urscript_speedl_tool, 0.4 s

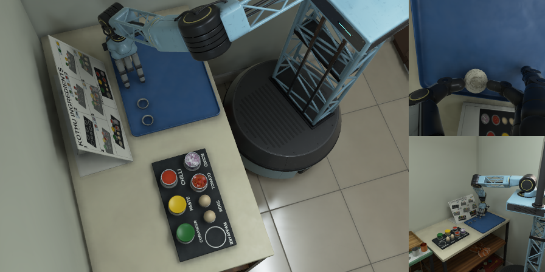R -210 1674 949, 3 100 2, 41 0 -91, 42, tips 0 -36 159, 30 101 173, 0 29 161, -30 101 174. Camera 1702, 5 93 36, 100 -6 0

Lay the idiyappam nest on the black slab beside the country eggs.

speedl(in_tool([0.000, -0.001, -0.037, 0.00, 0.00, 0.00]), a=5)
rq_move(211)
set_thumb([0.000, 0.002, -0.003])
set_index([0.000, -0.002, 0.000])
set_middle([0.000, -0.003, -0.002])
set_ring([0.000, 0.000, 0.000])
